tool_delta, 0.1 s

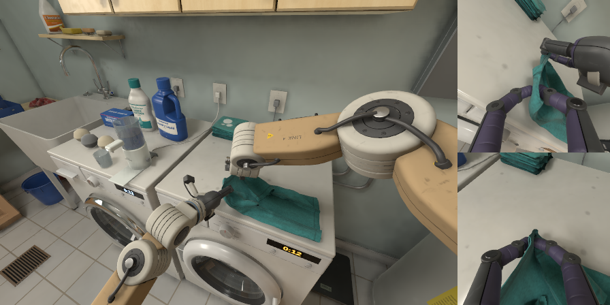R 41 430 500, 1 70 72, 100 -1 -1, 0, tips 0 -10 145, 0 6 144. L -12 435 391, 45 45 77, 73 -68 -3, 0, tips 0 10 144, 0 -6 144. Base. Head -3 36. Camera 491, 0 58 81, 100 0 0

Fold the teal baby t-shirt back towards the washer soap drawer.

R488495515499501491500t500516492i500478488 L492483508501501489500t500486493i500521489 B500500500
